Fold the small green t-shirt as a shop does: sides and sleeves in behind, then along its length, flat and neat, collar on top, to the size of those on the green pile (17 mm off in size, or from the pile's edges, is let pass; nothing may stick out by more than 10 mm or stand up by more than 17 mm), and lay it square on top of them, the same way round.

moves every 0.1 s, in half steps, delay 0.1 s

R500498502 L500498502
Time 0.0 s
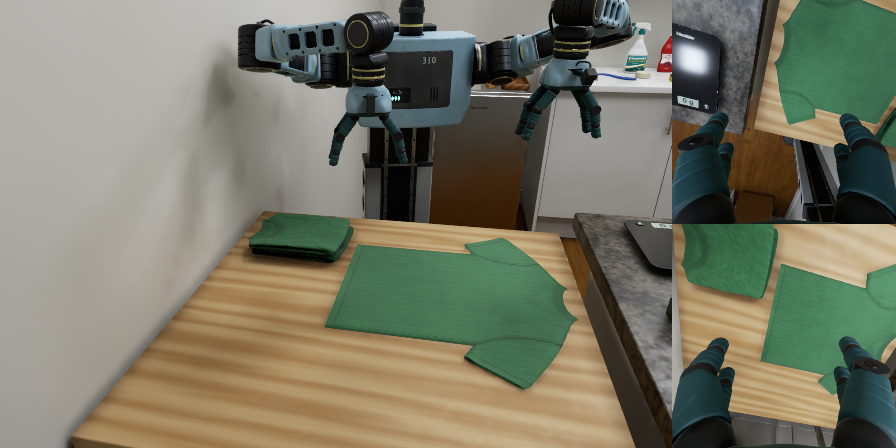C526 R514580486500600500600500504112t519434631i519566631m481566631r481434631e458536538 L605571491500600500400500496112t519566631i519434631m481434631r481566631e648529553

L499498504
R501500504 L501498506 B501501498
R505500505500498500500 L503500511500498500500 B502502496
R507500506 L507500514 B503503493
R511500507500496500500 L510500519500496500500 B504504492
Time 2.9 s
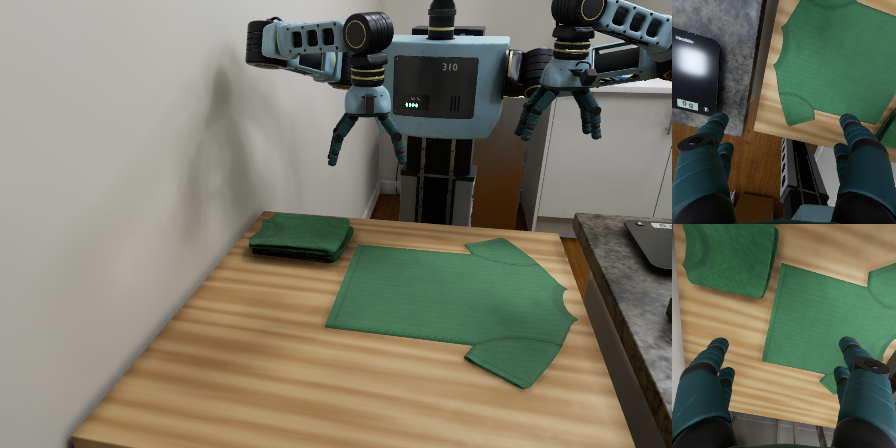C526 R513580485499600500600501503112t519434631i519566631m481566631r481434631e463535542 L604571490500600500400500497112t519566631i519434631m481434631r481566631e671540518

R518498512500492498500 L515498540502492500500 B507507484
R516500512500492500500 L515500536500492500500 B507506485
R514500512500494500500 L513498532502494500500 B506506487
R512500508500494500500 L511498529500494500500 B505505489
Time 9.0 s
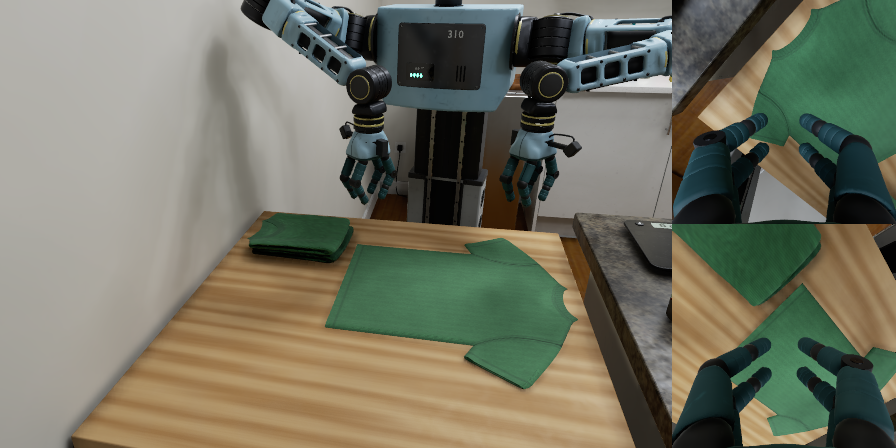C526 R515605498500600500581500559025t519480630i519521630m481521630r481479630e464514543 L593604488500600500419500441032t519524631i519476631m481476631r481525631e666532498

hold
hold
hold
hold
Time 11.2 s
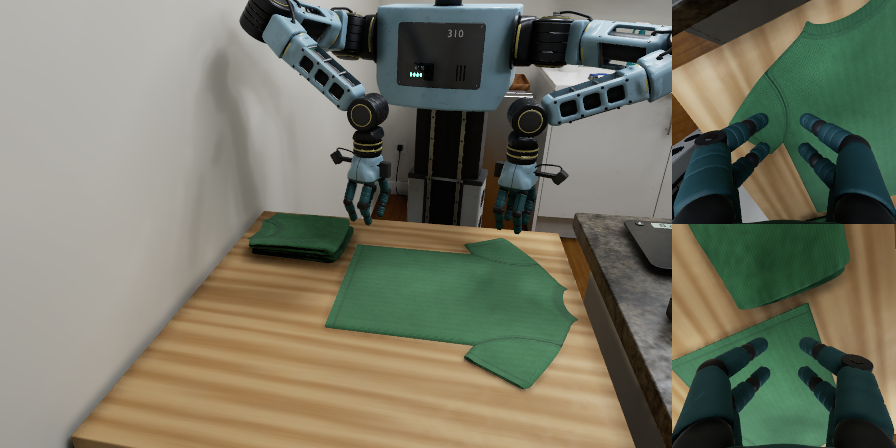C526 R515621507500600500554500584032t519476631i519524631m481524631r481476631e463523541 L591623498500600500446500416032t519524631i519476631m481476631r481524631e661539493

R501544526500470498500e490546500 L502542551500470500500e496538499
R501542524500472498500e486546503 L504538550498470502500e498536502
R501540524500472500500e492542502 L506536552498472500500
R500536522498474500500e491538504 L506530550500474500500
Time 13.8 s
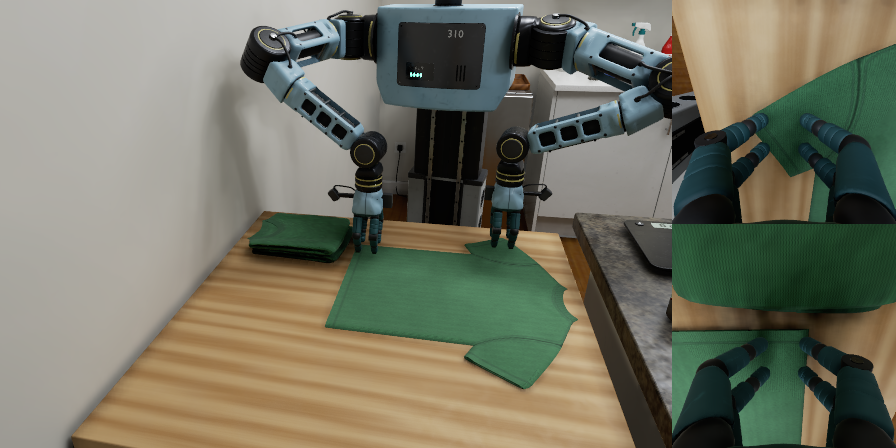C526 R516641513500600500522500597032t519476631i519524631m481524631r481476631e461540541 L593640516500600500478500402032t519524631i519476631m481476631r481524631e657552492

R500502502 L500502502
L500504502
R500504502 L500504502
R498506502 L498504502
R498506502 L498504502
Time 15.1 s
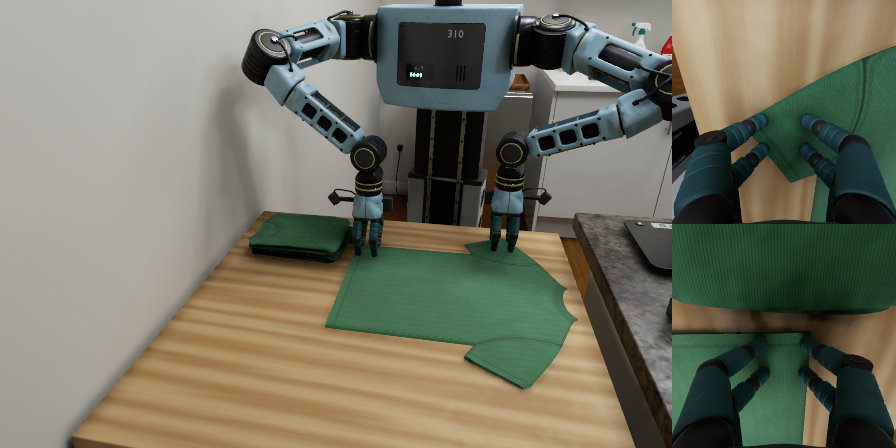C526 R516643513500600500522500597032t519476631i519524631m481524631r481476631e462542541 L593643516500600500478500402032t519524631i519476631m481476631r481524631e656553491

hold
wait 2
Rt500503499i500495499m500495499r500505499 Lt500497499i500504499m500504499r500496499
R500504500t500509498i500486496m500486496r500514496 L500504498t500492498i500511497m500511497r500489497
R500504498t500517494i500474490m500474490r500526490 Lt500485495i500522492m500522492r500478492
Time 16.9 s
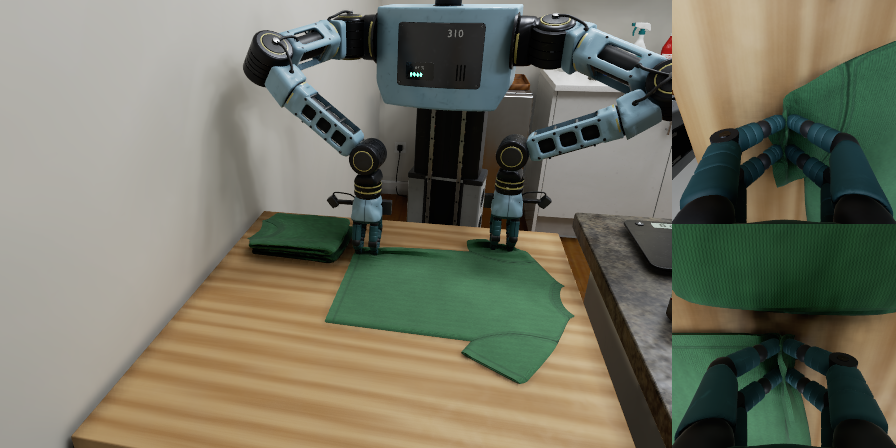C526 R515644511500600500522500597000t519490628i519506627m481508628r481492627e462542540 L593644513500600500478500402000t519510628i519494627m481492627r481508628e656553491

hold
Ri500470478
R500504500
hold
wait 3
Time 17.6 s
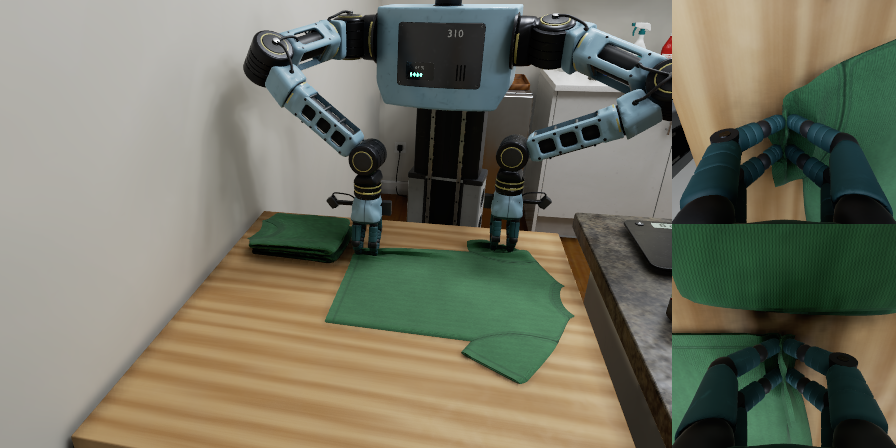C526 R515644510500600500523500597000t519490628i519506627m481508628r481492627e462542540 L593644513500600500478500402000t519510628i519494627m481492627r481508628e656553491

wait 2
R498498500502498500500 L499492496502500502500
R498494498504498499500 L498482492504500501500
R498490498506498499500 L498470488506500501500i500530478
R498488498508500498500 L497462486508500498500
R498486498508500498500 L497456484508500498500
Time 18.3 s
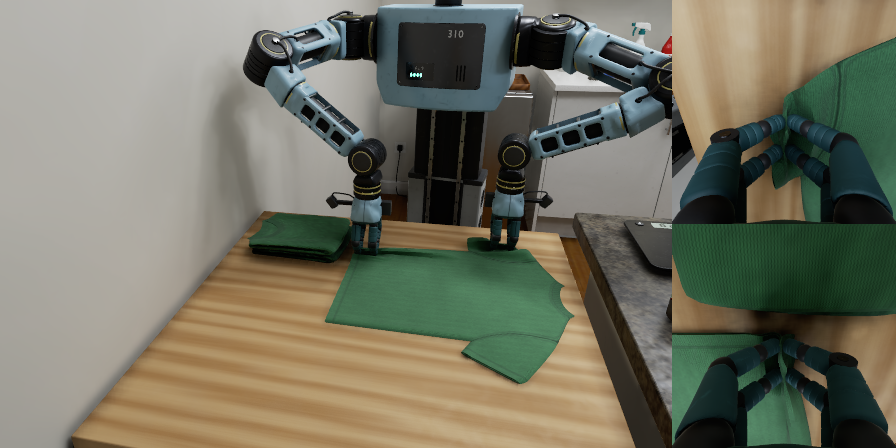C526 R515643510500600502522498598000t519490628i519506627m481508628r481492627e462542540 L592641511500600502478502402000t519510628i519494627m481492627r481508628e658550492

R500484498510500498500 L494452481507500496500
R499484494510500498500 L493450475510500498500
R499484494510500498500 L492450469510502498500
R496484493510500498500 L492452463512500498500
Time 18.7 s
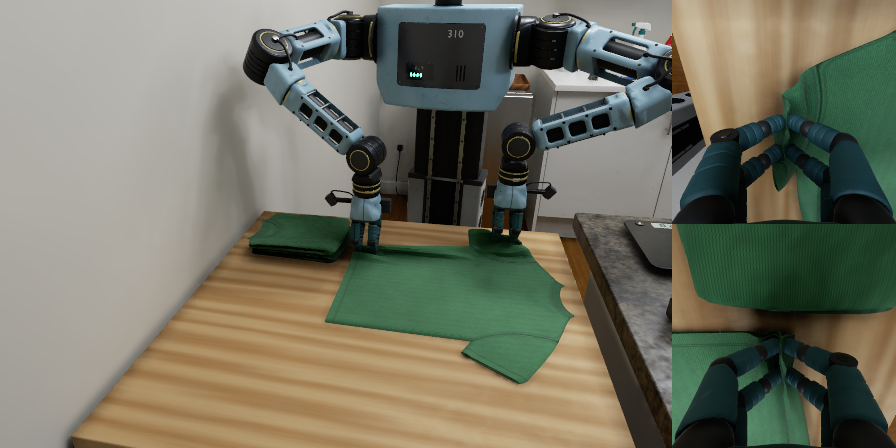C526 R515641509501600507522493597000t519490628i519506627m481508628r481492627e463541540 L592634508501600507478507403000t519510628i519494627m481492627r481508628e660546492

R496484493510500498500 L492452461511500496500
R496484491512500498500 L489454455511500496500
R498486488512500498500 L488456451511500496500
R498486488512500498500 L485462448512500498500e483478485
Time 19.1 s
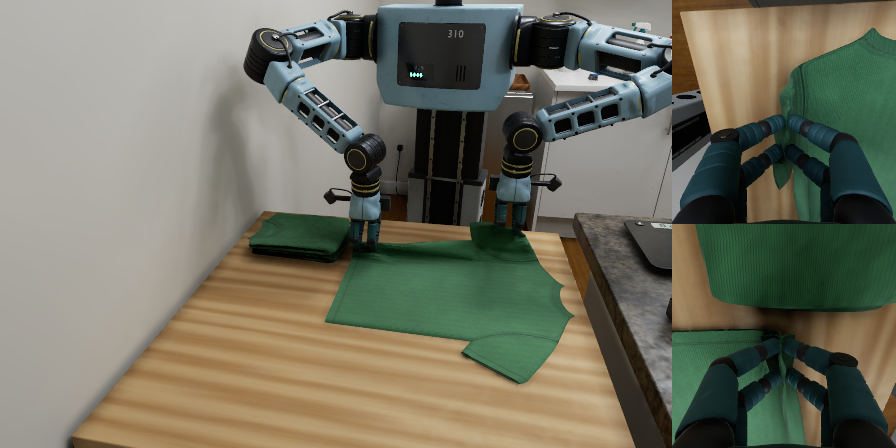C526 R514639508502599512522488597000t519490628i519506627m481508628r481492627e463541540 L591627502503599513478513403000t519510628i519494627m481492628r481508628e660544492

R498488488511500496500 L487466444512500498500
R496490489512500498500 L484472440512500498500m500533477
R496492489514500497500 L485478438512500498500
R495494487514500497500 L483488436512500498500
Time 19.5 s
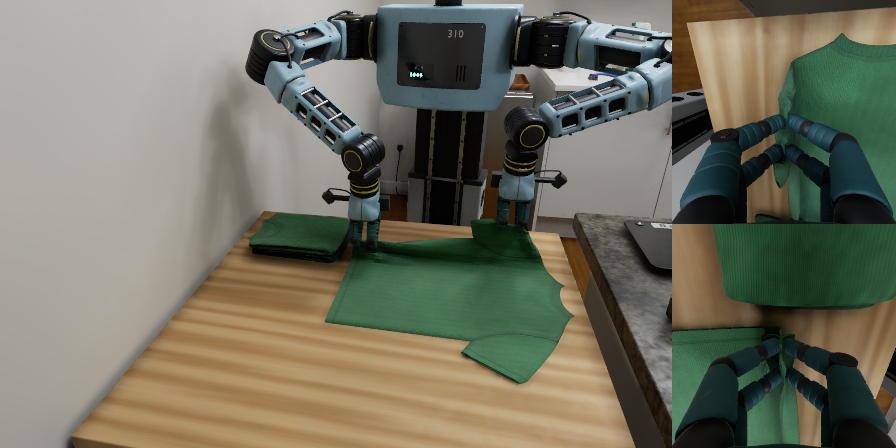C526 R514637505504598520521480596000t519490628i519506627m481508628r481492627e464542538 L588621492504598520478521405000t519510628i519494627m481492628r481508628e656540489

R497494486514500497500 L483494436512500498500
R497498486512500498500 L483504438512500498500m500533476
R495500487512500498500 L486510440512500498500
R495502487511500496500 L487518444512500498500
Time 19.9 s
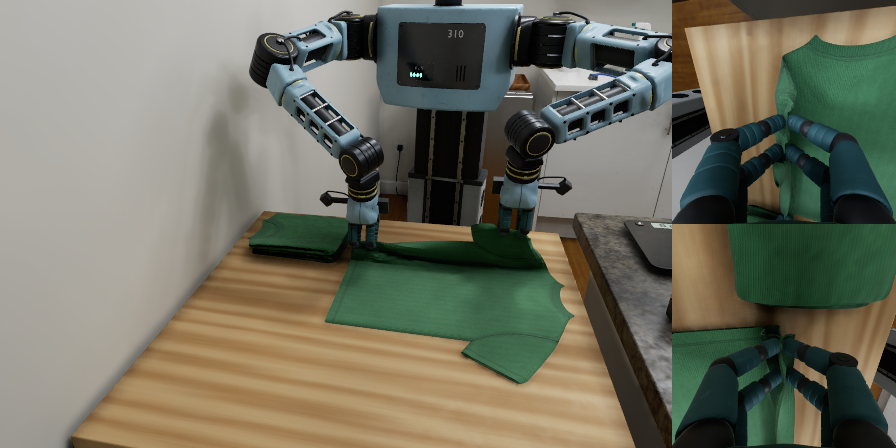C526 R513636503505596527521472594000t519490628i519506627m481508628r481492627e467544537 L586620481506596527479528406000t519510628i519494627m481492628r481508628e651541486

R496504489511500496500 L487522446510500498500
R496506491512500498500 L488528449510500498500
R498506492512500498500 L488532453510500498500
R498506492510500498500 L490534459509500496500
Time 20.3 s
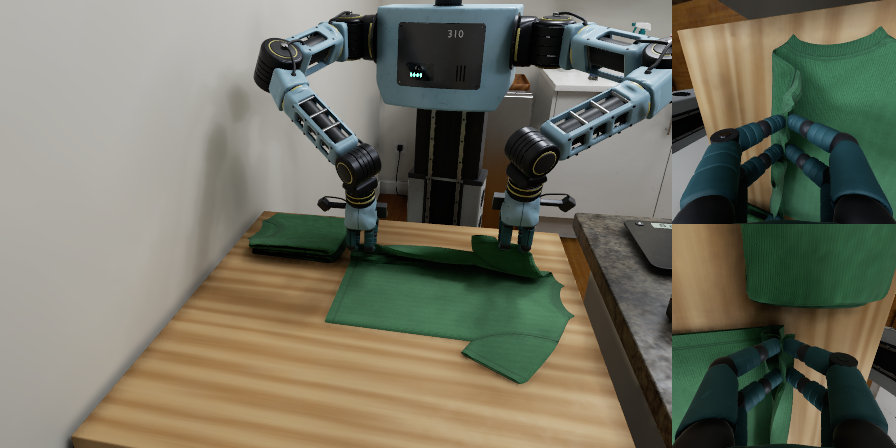C526 R513637501507594534520466592000t519490628i519506627m481508628r481492627e469546535 L584624472507594534479534408000t519510628i519494627m481492628r481508628e644543482

R499508494510500498500 L491538465509500496500
R497508495510500498500 L492538469508500498500
R497508496510500498500r500532477 L492538473508500498500
R497508496508500498500 L493536477508500498500
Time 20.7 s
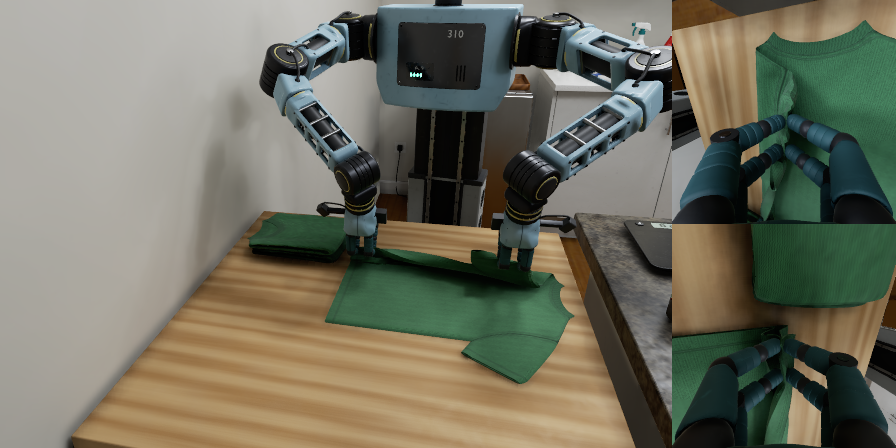C526 R513638499508592539520460589000t519490628i519506627m481508628r481492627e472549534 L582630466508592539480540411000t519510628i519494627m481492628r481508628e636547480

R499508496508500498500 L494534483
R500506498506500499500 L495532487506500499500
R498506500506500499500m500467476 L498528490504500499500i500531478
L499518494
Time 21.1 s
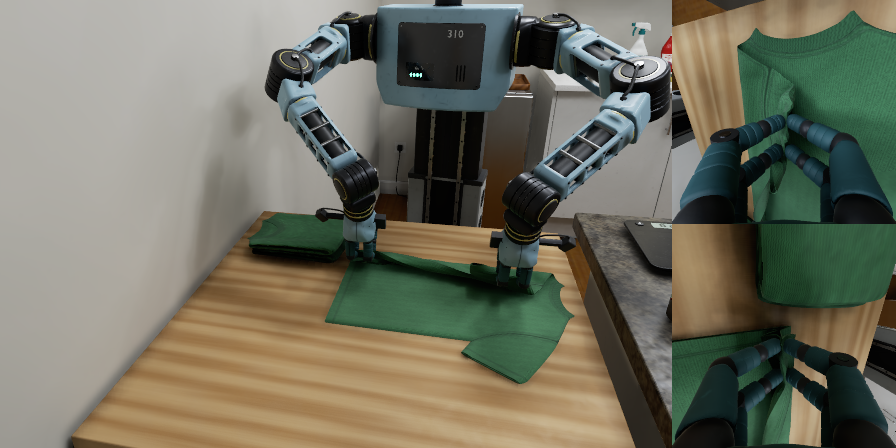C526 R512639499509590543520456587000t519490628i519506627m481508628r481492627e475551533 L581636463509590543480544413000t519510628i519494627m481492628r481508628e631551480

R498502502
Lr500467476
hold
hold
R498500500 L502500510
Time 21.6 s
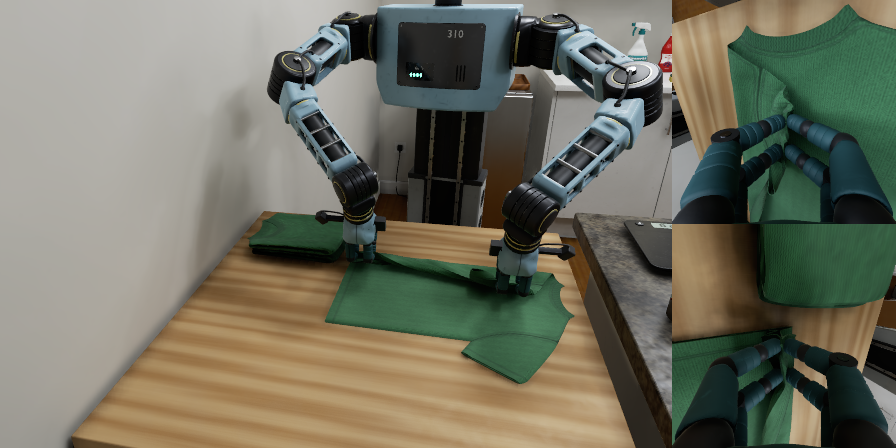C526 R512640499509589544519455587000t519490628i519506627m481508628r481492627e475552533 L581638462509589544480545413000t519510628i519494627m481492628r481508628e630552480

R498502498 L503500516500500498500
R498504498 L504504522
R500506498 L503506524502500498500
R500508498 L502510522
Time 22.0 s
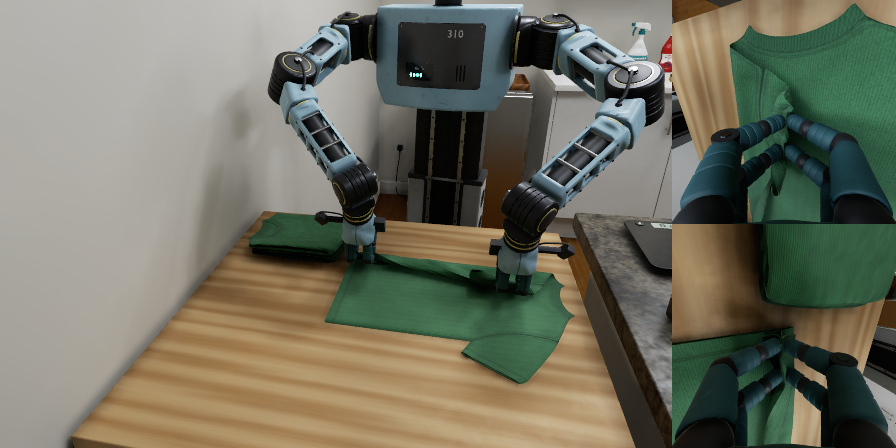C526 R512640498509589544520455587000t519490628i519506627m481508628r481492627e476552532 L582638464510589544480545413000t519510628i519494627m481492628r481508628e631552480

R499508496 L501514516
R497508496 L502518512
R497506496500502498500 L502520508
hold
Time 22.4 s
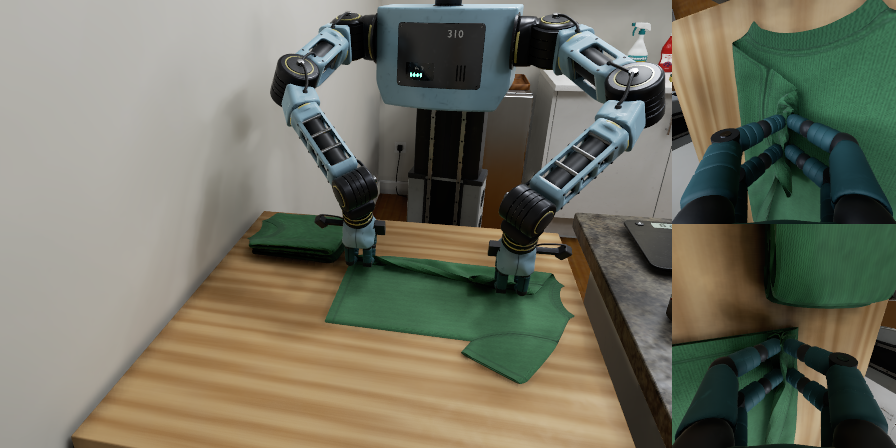C526 R512641497510589544519455587000t519490628i519506627m481508628r481492627e477554532 L582641466510589545480546413000t519510628i519494627m481492628r481508628e631553480

hold
R498500502500500500500 L498502502
hold
hold
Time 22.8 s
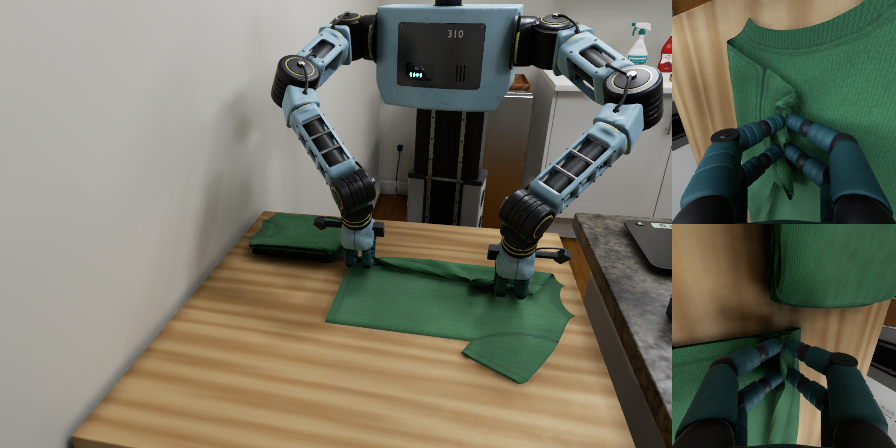C526 R512642497511589544520454587000t519490628i519506627m481508628r481492627e477554532 L582642467510589545480546413000t519510628i519494627m481492628r481508628e631554480

hold
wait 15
L502484508496500501500e508486498
L503466516490500502500e526470499
L508448527482500504500
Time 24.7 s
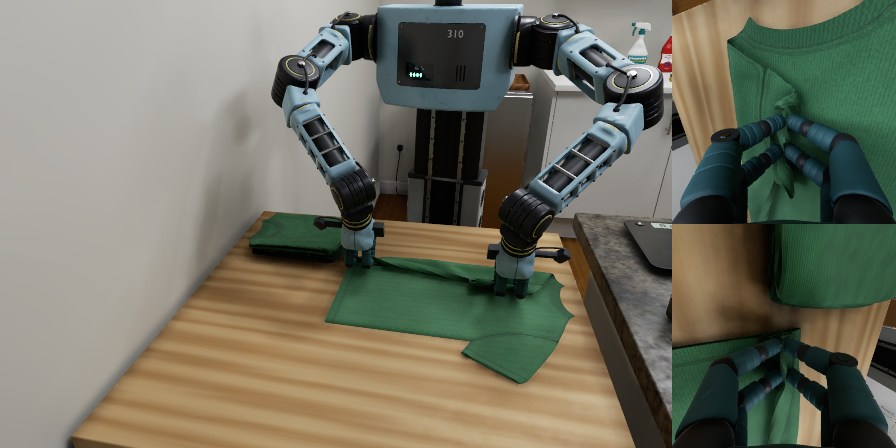C526 R512642497510589544520454587000t519490628i519506627m481508628r481492627e477554532 L582640467510590543480544412000t519510628i519494627m481492628r481508628e632552480

R501498504 L510438541476500505500
L513434554471500506500
L513436565469500508500
L515446573467500509500
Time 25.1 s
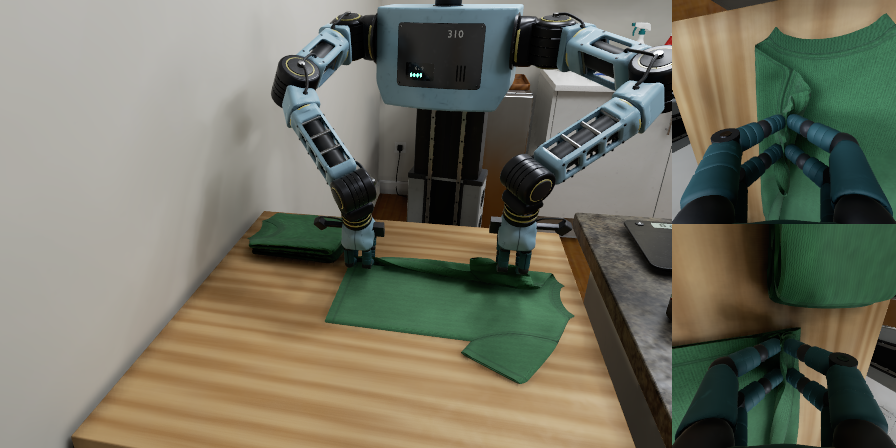C526 R512642497510589544520454587000t519490628i519506627m481508628r481492627e477554532 L584631474507596529479529407000t519510628i519494627m481492628r481508628e644544483

L516458576467500509500
L515472574469500506500
L514482569473500506500
L509490553481500506500t500476486
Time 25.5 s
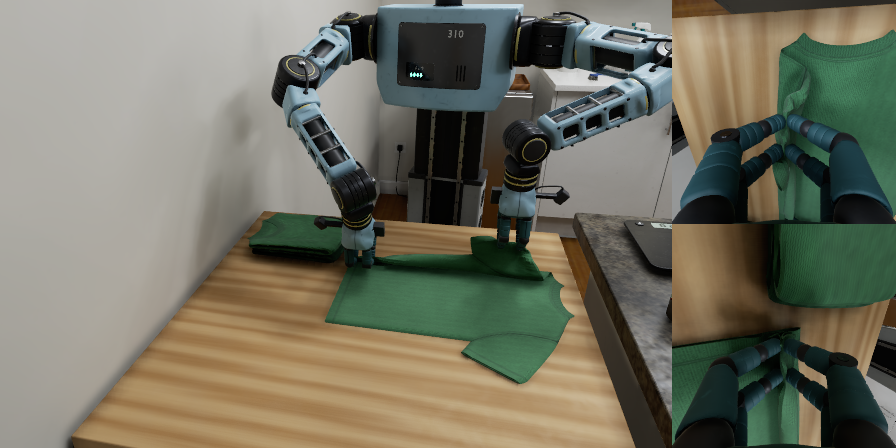C526 R512642497510589544520454587000t519490628i519506627m481508628r481492627e477554532 L587626484504599513478513403000t519510629i519494627m481492628r481508628e653541487

L503496536489500504500
L501500514
L497500495502500500500
L493502475511500496500
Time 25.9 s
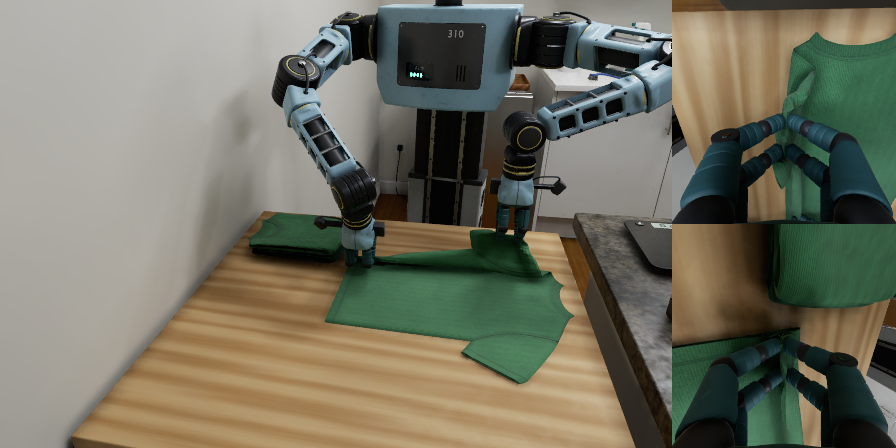C526 R512642497510589544520454587000t519490628i519506627m481508628r481492627e477554532 L587625488501600506478506403000t519510629i519494627m481493628r481509628e657541490

L490504459517500494500
L487510447523500493500
L486516442527500494500e449502470
L484524440529500494500
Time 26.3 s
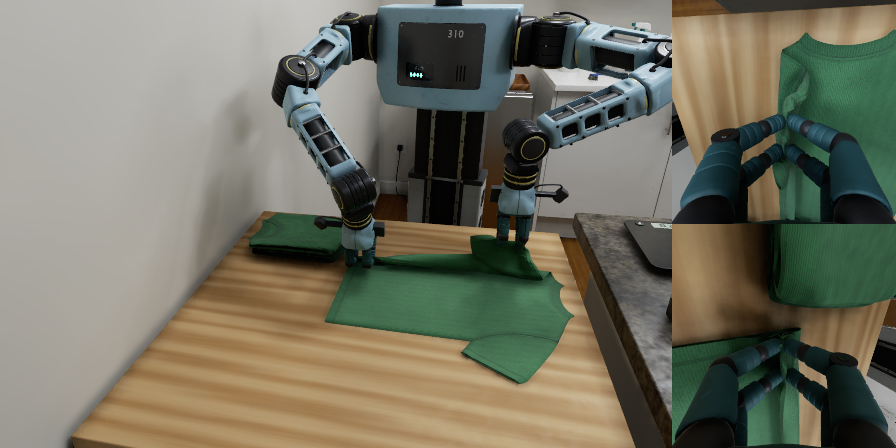C526 R512642497510589544520454587000t519490628i519506627m481508628r481492627e477554532 L586626482504599515478516404000t519510629i519494627m481492628r481508628e654541487

L484532442529500494500
L485538446527500494500i500531477
L486542450524500495500
L490542459522500496500
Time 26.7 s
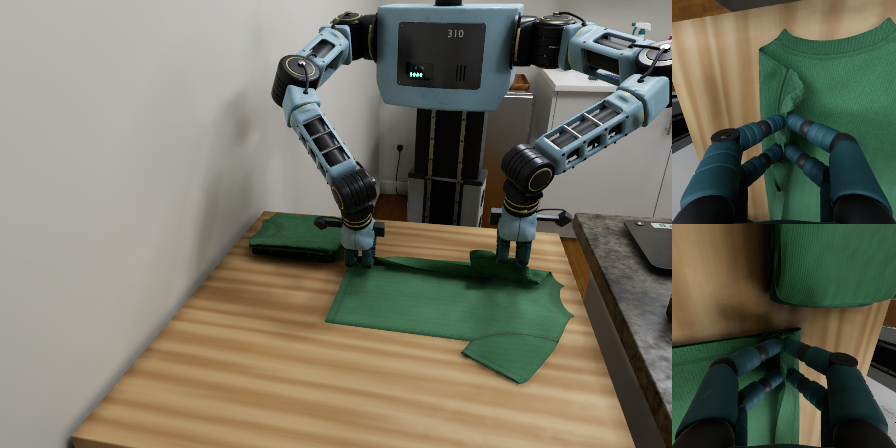C526 R512642497510589544520454587000t519490628i519506627m481508628r481492627e477554532 L584632472508594534479535409000t519510628i519494627m481492628r481508628e641545482

L491542465518500496500
L492538473516500497500m500533475
L494534481512500498500
L496528489
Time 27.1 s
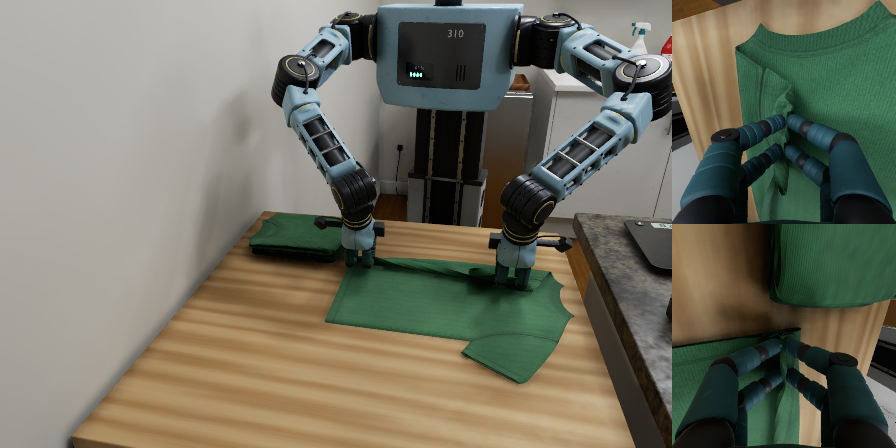C526 R512642497510589544520454587000t519490628i519506627m481508628r481492627e477554532 L582638467510590542480544412000t519510628i519494627m481492628r481508628e634549480

L497520495
L500512498
hold
hold
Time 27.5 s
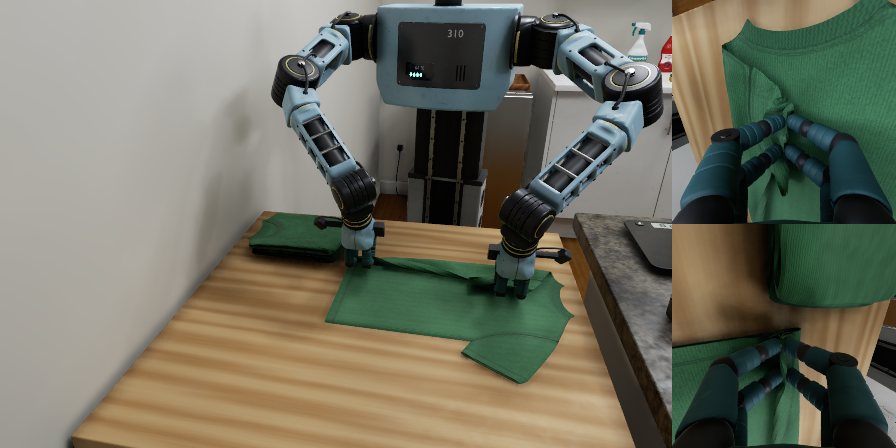C526 R512642497510589544520454587000t519490628i519506627m481508628r481492627e477554532 L582642466510589544480545413000t519510628i519494627m481492628r481508628e630553480

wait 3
R498500502494500501500 L498498500494500499500
R498498500486500503500t500518491i500474483m500472482r500528482 L498496498488500500500t500481490i500526483m500528481r500472482
R498498498477500507500t500506498i500490496m500488495r500511495 L497496496478500504500t500493497i500510495m500512494r500488494
R497498495471500508500t500491502i500510503m500509502r500491502 L498496492471500506500t500507502i500490503m500492502r500508502
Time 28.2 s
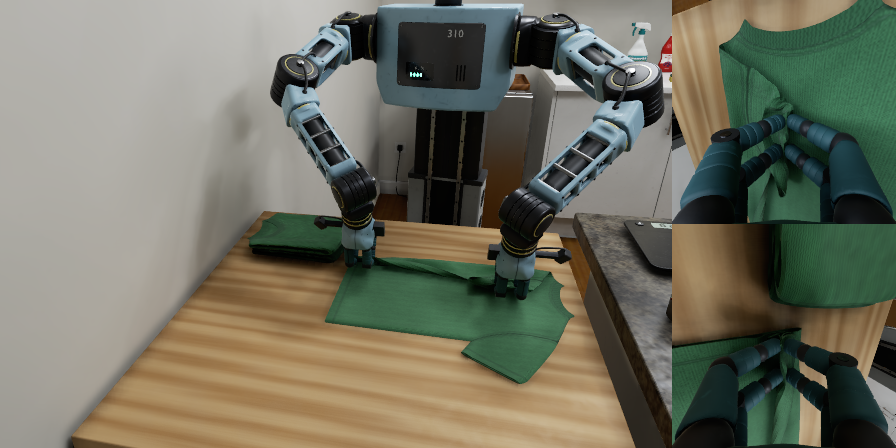C526 R512642496510591541520458588000t519490628i519507627m481508628r481492628e475552533 L582642465510591541480542411000t519510629i519494627m481492628r481508628e631551480

R496498493465500509500t500487503i500516504m500514503r500486503 L498498490465500509500t500512503i500484504m500486503r500514503
R498496490461500508500t500487503i500517504m500516503r500485503 L497498486461500510500t500513503i500483504m500485503r500515503
R496498489457500509500t500487502i500514502m500513502r500487502 L494496481457500511500t500511501i500486502m500486502r500513502
R495500485457500509500t500490501i500507501m500506501r500493501 L492496479457500511500t500505500i500493501m500493501r500507501
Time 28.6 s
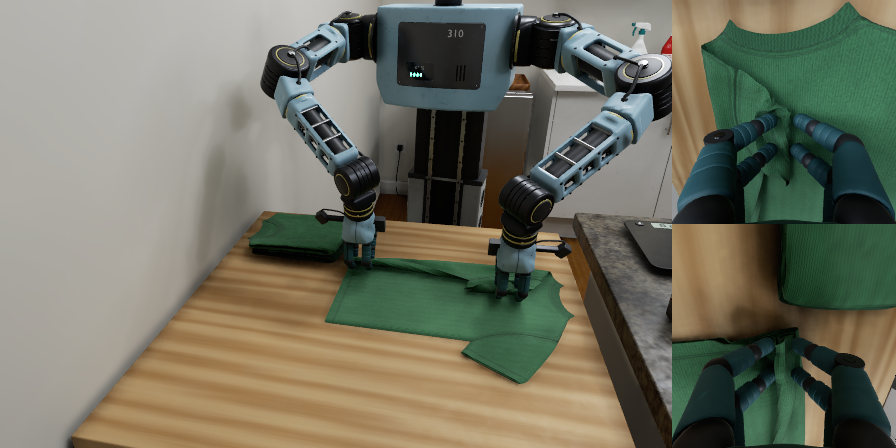C526 R511642494504597523522477595024t519480631i519520631m481520631r481480630e470547535 L581642463506597523479523405024t519521631i519480631m481481631r481520631e637548481

R494500481457500509500t500492501i500503500r500497500e483466508 L491496475457500509500i500497500m500497500r500503500
R495498476459500508500t500495501 L492498471459500508500
R495498475467498507500t500498500i500498500m500498500r500501500 L491498467467500509500
R494498471476498505500t500506499i500492498m500492498r500507499 L491498465477500507500
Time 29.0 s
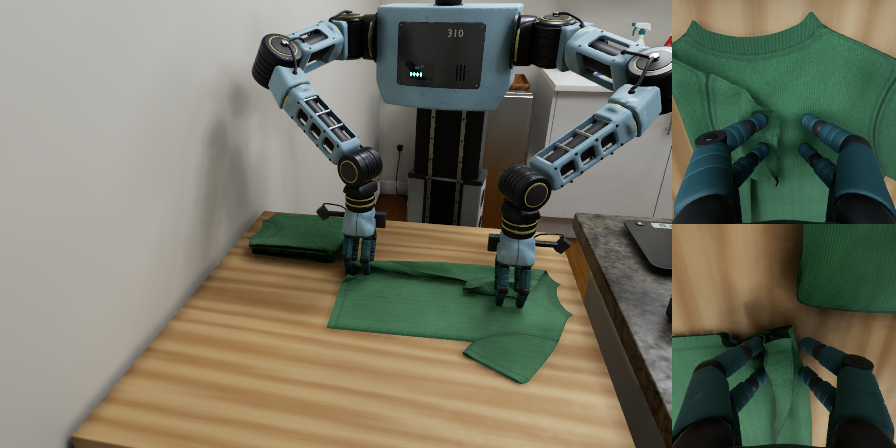C526 R510642490499600499522501597038t519471632i519524631m481524631r481476631e467542536 L580641458501600500478500402032t519524631i519476631m481476631r481524631e641546482

R493498467t500513497i500485495m500485495r500514496 L490498461487500505500
R491498465494500501500t500516496i500480493m500480493r500519494 L490498461
R490500463t500511497i500487496m500487496r500513496 L490500459
R490498463t500504499i500495499m500495499r500505499 L490498459
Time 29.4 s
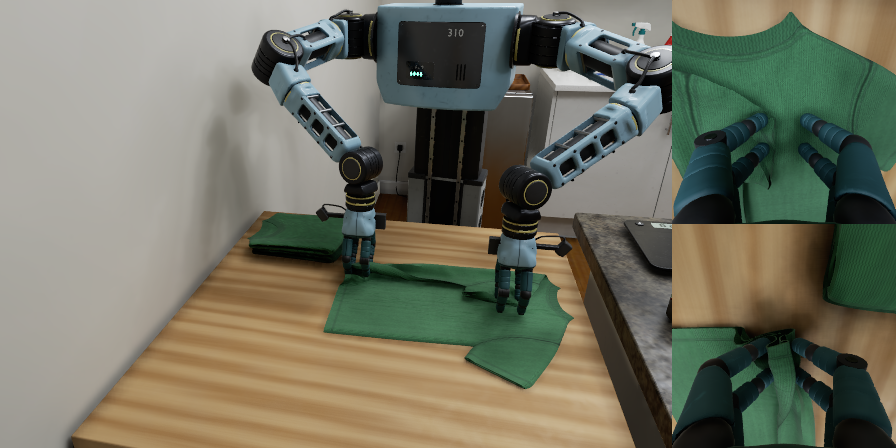C526 R509642485498600492522508597015t519482629i519513628m481512628r481486628e468542535 L579641452498600492478492403032t519524631i519476631m481476631r481524631e640546481

R490496461t500500501i500502502m500501501r500500501 L490496459500500500500
R490492461502500500500t500498502i500504503m500502502r500498502 L490492461502500500500
R490482459506500499500i500504503m500503502r500497502 L490482461506500499500
R490472459510500498500t500498501i500504502m500503502 L490472463509500496500
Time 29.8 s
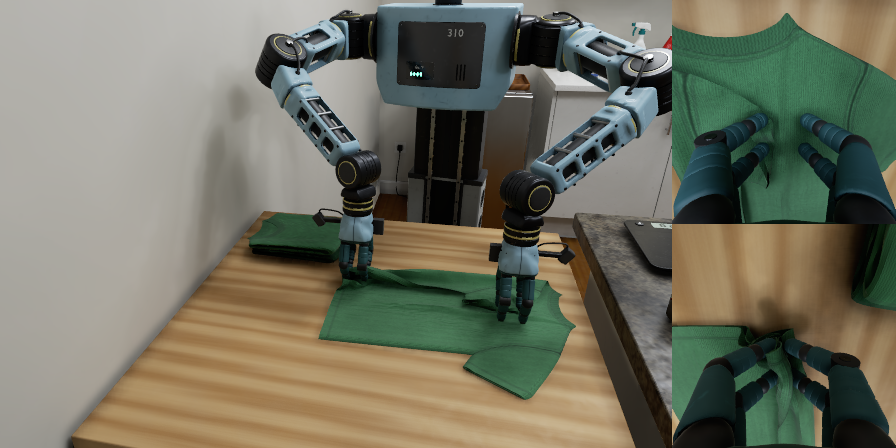C526 R508641478498600493522508597009t519485629i519510628m481510628r481489628e471544534 L577641444498600493478493403032t519524631i519476631m481476631r481524631e636547480

R490460461511500496500t500499501 L490460463511500496500
R493456465509500496500i500502501r500498501 L491454467510500498500
R493464477i500502501m500501501 L494464479508500498500
R498478488504500499500m500501501
